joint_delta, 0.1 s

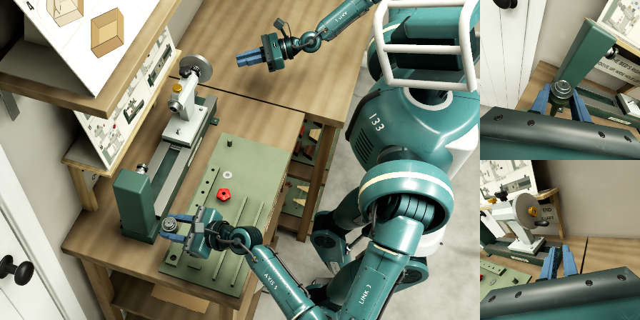R joints -15 92 -22 122 -58 -25 -44, 470 -341 164, 92 29 -26, 30 -96 0, 12. L joints 18 52 -36 118 6 -41 -117, 543 228 140, 90 -21 -37, -14 -97 20, 36. Torso joints 451. Base. Camera 305 867 1324, 7 -59 -80, -98 -17 4

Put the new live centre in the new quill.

R500499500499498500501500 L524425520488569507561464 B500500500
